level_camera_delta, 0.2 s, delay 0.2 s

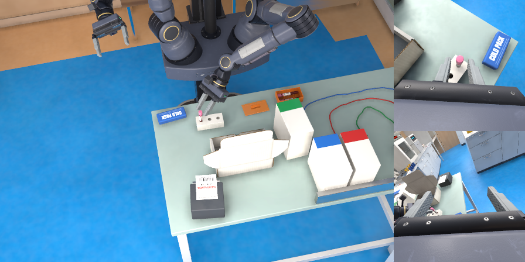R -403 1337 1319, 23 28 -93, -93 34 -13, 110. L -72 1562 1174, -51 74 -44, -65 0 76, 32. Base. Camera 1659, -5 82 57, 100 6 0

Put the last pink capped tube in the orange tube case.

R500500500 L494509495500500500500 B500500500
